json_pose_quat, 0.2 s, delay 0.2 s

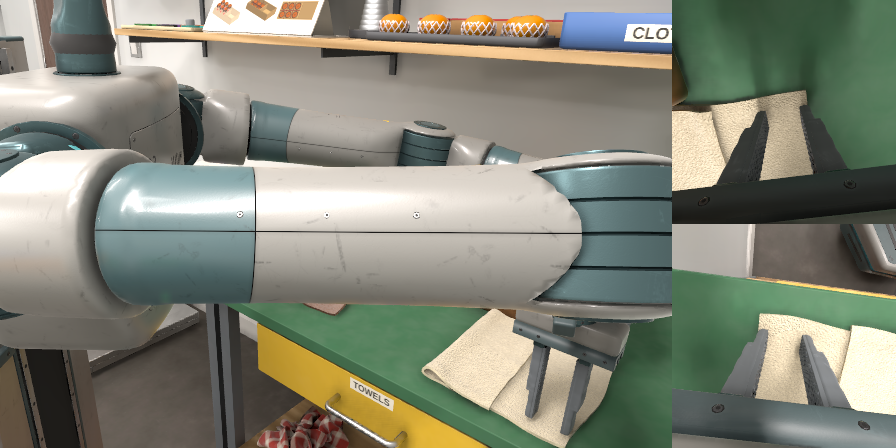R 649 -24 23, 0 0 -100, -75 67 0, 38. L 789 126 25, 0 0 -100, 75 -67 0, 38. Base. Camera 324 -604 529, 2 93 -36, 100 -1 3
{"right": {"position": [0.649, -0.024, 0.023], "rotation": [0.000, 0.409, -0.913, 0.000], "gripper": 0.038}, "left": {"position": [0.789, 0.126, 0.025], "rotation": [0.001, 0.913, 0.409, -0.002], "gripper": 0.038}, "base": [0.000, 0.000, 0.000]}

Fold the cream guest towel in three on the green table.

{"right": {"position": [0.649, -0.024, 0.013]}, "left": {"position": [0.789, 0.126, 0.015]}}
